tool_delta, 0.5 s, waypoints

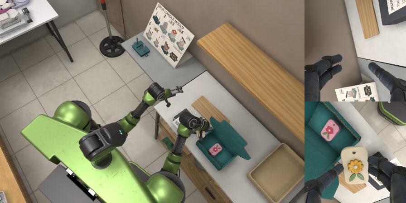R 301 1297 447, 16 98 7, -99 16 4, 47, tips 0 -32 145, 12 32 147, -12 32 146. L 167 1256 687, 78 49 38, -53 85 -1, 53, tips 0 36 145, 12 -34 147, -12 -34 147. Base. Camera 2271, 1 90 44, 100 -1 0

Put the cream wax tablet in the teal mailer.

R500500500500500500485t500512497i500489498m500490498 L501500499500500500501t500500500i500500500m500500500 B488482484
